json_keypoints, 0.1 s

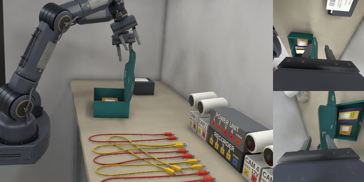R 534 2 304, 46 -4 -89, -88 8 -46, 51. L 540 168 218, 16 -21 -97, 99 1 16, 45. Base. Camera 234 -1405 466, 22 94 -25, 97 -21 7
{"right": {"points": [479.3, 6.4, 410.7, 565.6, -1.0, 320.4, 502.9, 4.4, 287.8]}, "left": {"points": [521.6, 193.3, 333.7, 572.3, 168.3, 223.0, 508.1, 167.6, 212.8]}, "base": [0.0, 0.0, 0.000]}

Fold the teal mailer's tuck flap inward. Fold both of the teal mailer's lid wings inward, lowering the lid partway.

{"right": {"points": [478.5, 6.7, 394.5, 561.5, -1.0, 302.3, 504.0, 4.5, 272.9]}, "left": {"points": [531.8, 188.2, 325.0, 566.1, 164.0, 209.6, 514.2, 163.5, 206.0]}, "base": [0.0, 0.1, 0.000]}
